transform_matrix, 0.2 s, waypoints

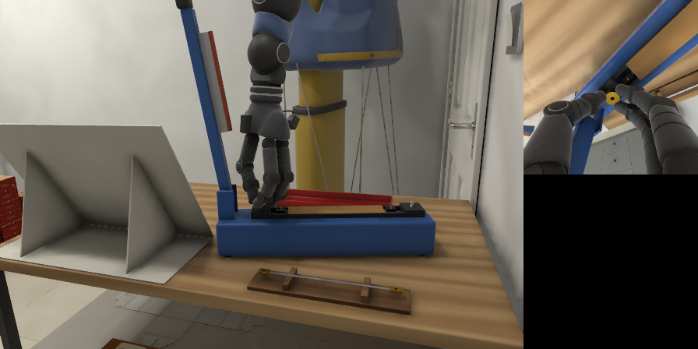R 253 -1004 110, -4 -12 -99, 95 -30 0, 13, tips 0 -18 176, 15 17 178, -15 16 178. Base. Camera 694 -1597 356, -57 78 -27, 81 58 -4
matrix: 0.301 0.953 -0.041 0.253 0.945 -0.304 -0.124 -1.004 -0.130 -0.001 -0.991 0.110; gripper: 0.013; thumb: 0.000 -0.018 0.176; index: 0.015 0.017 0.178; middle: -0.015 0.016 0.178
base: 0.000 0.000 0.000

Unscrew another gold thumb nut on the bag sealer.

matrix: 0.107 0.994 -0.016 0.252 0.986 -0.108 -0.128 -1.004 -0.129 -0.002 -0.992 0.110; gripper: 0.000; thumb: 0.000 -0.015 0.175; index: 0.015 0.015 0.177; middle: -0.015 0.014 0.177
